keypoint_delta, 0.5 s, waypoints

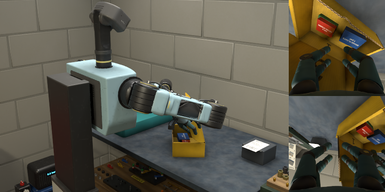R 227 659 1569, 61 76 24, -55 18 81, 23, tips 19 -20 131, 19 20 131, -19 20 131, -19 -20 131. L 202 696 1735, 46 89 -3, -40 24 88, 31, tips 19 24 131, 19 -23 131, -19 -23 131, -19 23 131. Base. Camera 1669, 0 30 95, 100 1 0

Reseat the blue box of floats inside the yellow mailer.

R484500520501499506491501510t500500500i500500500m500500500r500500500 L472500519495501508505499504t500500500i500500500m500500500r500500500 B503500472
